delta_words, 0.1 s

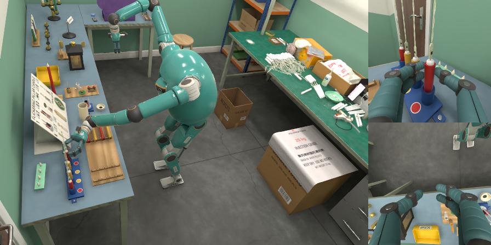R -344 975 1748, 4 99 14, 27 12 -96, 26, tips 0 -22 145, 12 21 146, -12 21 146. L -455 1154 924, -29 11 -95, -96 -1 29, 16, tips 0 17 145, 12 -16 146, -12 -16 147. Base. Camera 1260, 10 67 73, 99 -14 0

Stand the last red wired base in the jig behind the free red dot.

R right 0 open 1t500500500i500500500m500500500 L right 1 down 12 away 1 tipaway 0 close 15t500486494i500511496m500512496 B500500500
